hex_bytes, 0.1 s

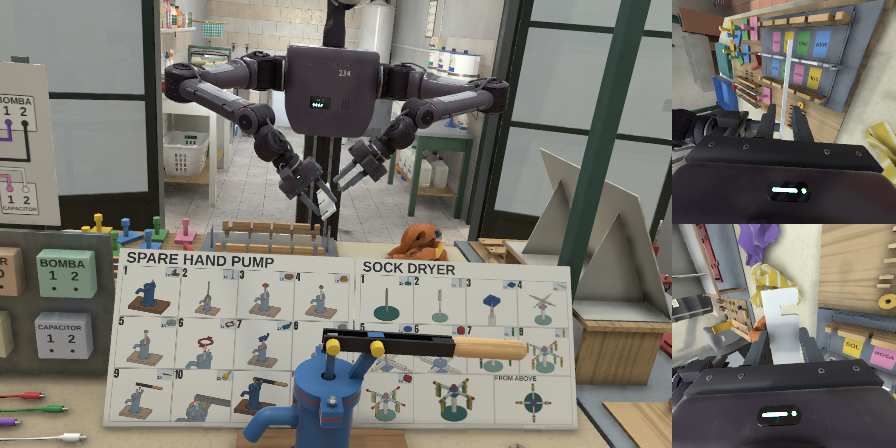R 7 439 1368, 70 71 7, -71 71 -6, 43. L 48 404 1460, -71 70 -7, 70 71 7, 23. Base. Camera 664, 3 34 94, 100 -8 0

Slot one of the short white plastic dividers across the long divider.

800800800800800800B2D7FF7F9804800800800CB8800800800
